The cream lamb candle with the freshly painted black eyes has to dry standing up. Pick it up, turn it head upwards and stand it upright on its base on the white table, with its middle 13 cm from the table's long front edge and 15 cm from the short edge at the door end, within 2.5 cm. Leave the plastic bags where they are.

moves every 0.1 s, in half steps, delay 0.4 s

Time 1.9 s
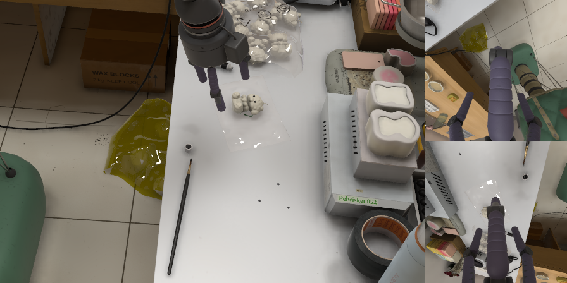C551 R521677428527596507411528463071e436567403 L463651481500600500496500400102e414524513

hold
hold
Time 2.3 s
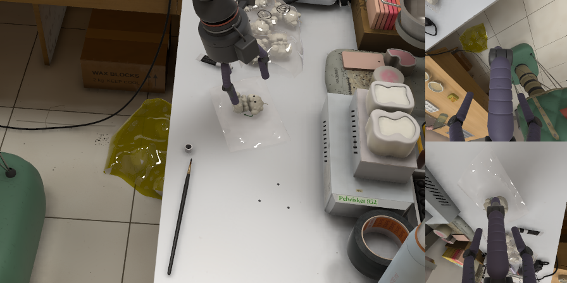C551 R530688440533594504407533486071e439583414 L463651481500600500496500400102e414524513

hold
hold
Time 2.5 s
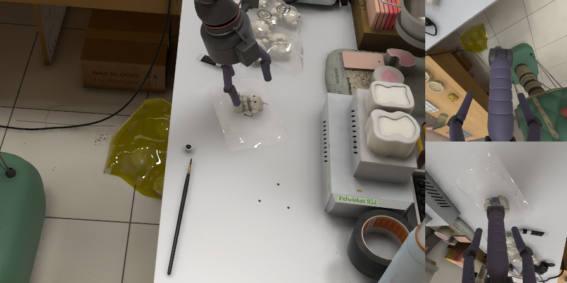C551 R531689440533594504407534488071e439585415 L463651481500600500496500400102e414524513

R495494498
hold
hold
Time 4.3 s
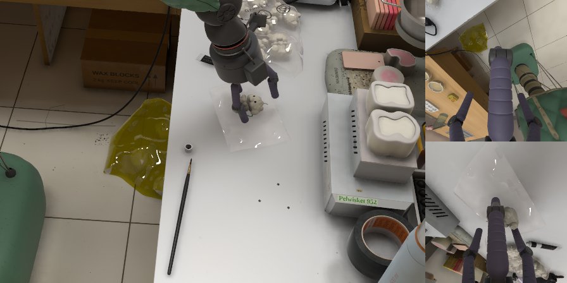C551 R535697438534594504407534489071e440596416 L463651481500600500496500400102e414524513

hold
R497496499500500500500
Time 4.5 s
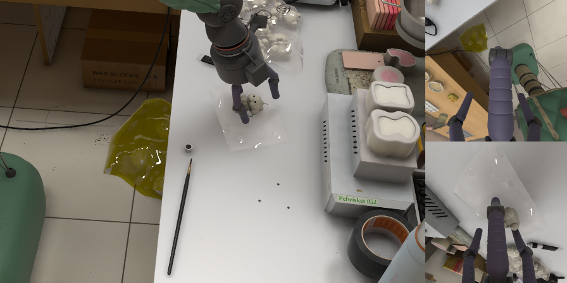C551 R535698438534594504407534489071e440597416 L463651481500600500496500400102e414524513

hold
hold
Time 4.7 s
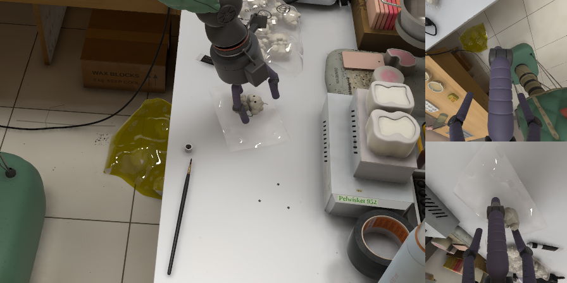C551 R535698438534594504407534489071e440597416 L463651481500600500496500400102e414524513

R497496499
hold
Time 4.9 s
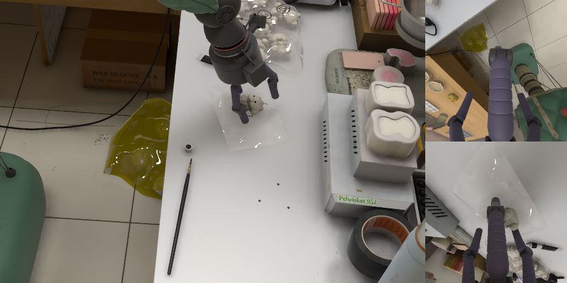C551 R535698438535594504407535489071e440597416 L463651481500600500496500400102e414524513

hold
hold
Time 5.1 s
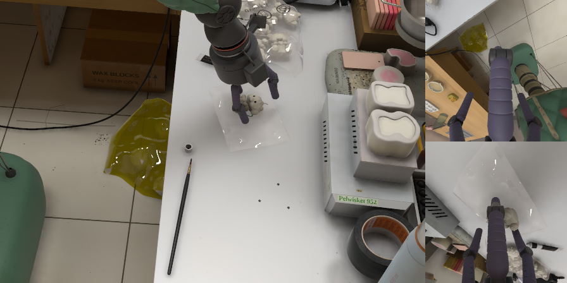C551 R535698438534594504407534489071e440597416 L463651481500600500496500400102e414524513

hold
hold
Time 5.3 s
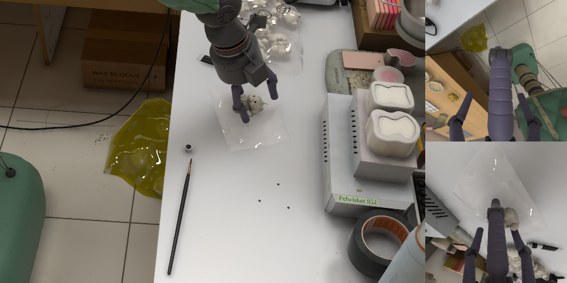C551 R535698438534594504407534489059e440597416 L463651481500600500496500400102e414524513

R495484498500498500500
R492472497500494500500
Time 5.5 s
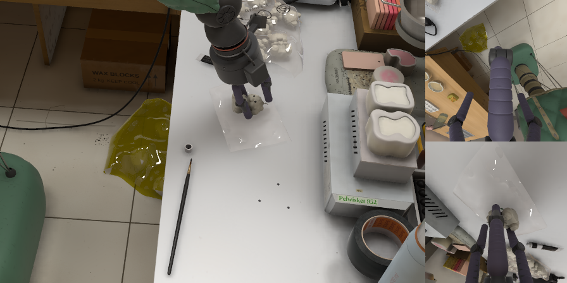C551 R535698438534594504407534489043e440597416 L463651481500600500496500400102e414524513

R490462496500486500500
R484460493500474500500
R474468489500456500500
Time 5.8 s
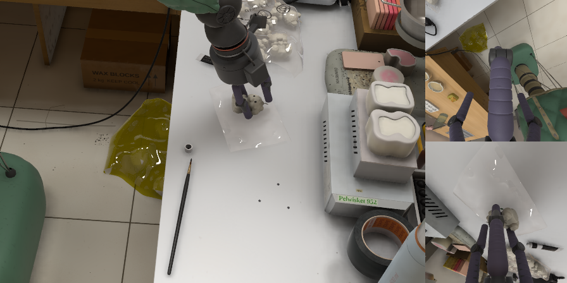C551 R535698438534594504407534489043e440597416 L463651481500600500496500400102e414524513

R465478484500438500500
R458486480500426500500
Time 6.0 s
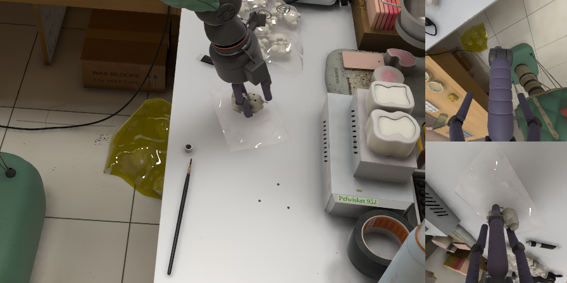C551 R535696437534594505407534487043e440595415 L463651481500600500496500400102e414524513

R455492479500420500500
R455494479500418500500
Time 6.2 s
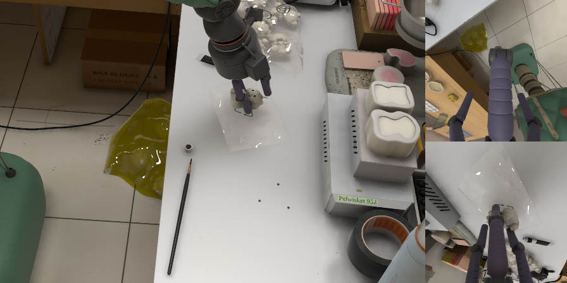C551 R534693437534594507408534480043e440591414 L463651481500600500496500400102e414524513

R453496480500418500500
R454496482500418500500
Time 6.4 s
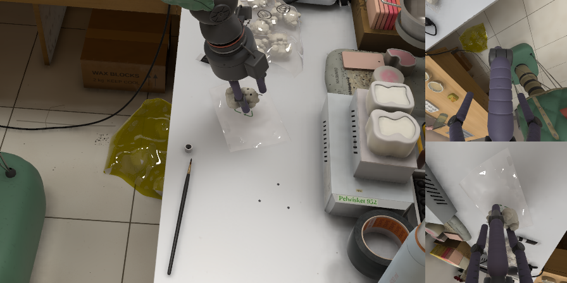C551 R531692436532594512413534465043e440587411 L463651481500600500496500400102e414524513

R455496479500418500500
R453500480500416500500
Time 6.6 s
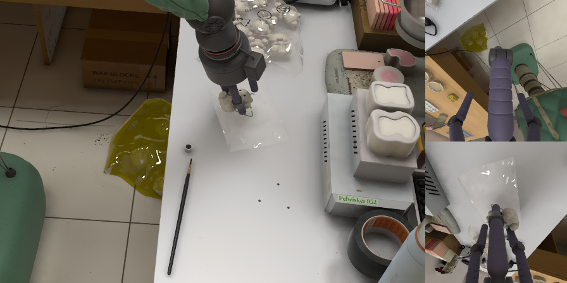C551 R528691434529594519422534447043e440584407 L463651481500600500496500400102e414524513

R453506480500418500500
R461514483500430500500
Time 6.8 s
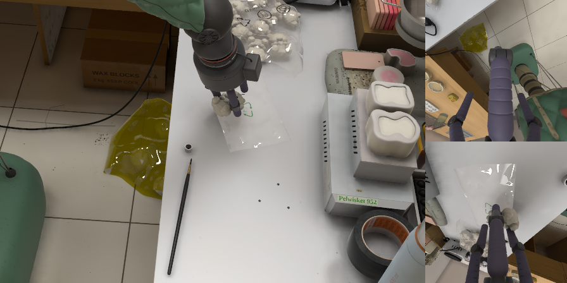C551 R524691433524594524435534432043e440583403 L463651481500600500496500400102e414524513

R469522487500446500500
R479528491
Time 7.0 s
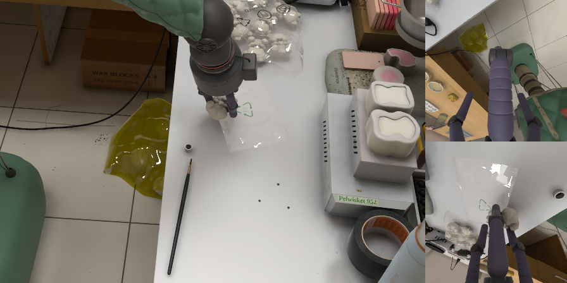C551 R521691431518594529452534419043e440582401 L463651481500600500496500400102e414524513

R488528496500482500500
R495520498
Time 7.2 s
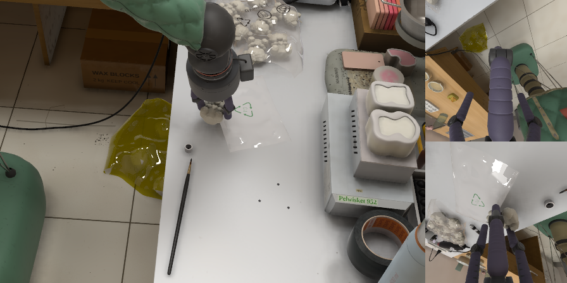C551 R517692430511594532471534411043e440583399 L463651481500600500496500400102e414524513

R497512499500498500517
hold
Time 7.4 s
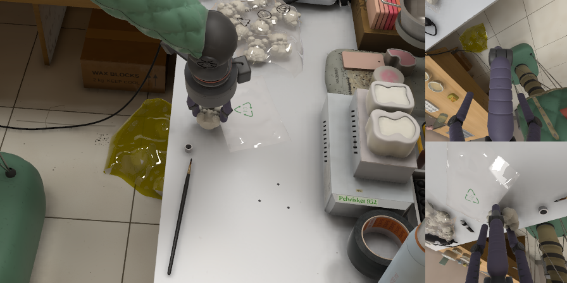C551 R515694429506594533484534407043e440585398 L463651481500600500496500400102e414524513

hold
hold
